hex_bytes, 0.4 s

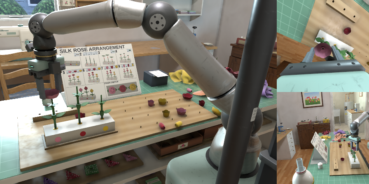R -294 318 728, 0 100 0, 50 0 86, 59. Camera 526, 1 39 92, 100 -3 0

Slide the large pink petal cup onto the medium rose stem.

7FF7FF8AF8008008007D8
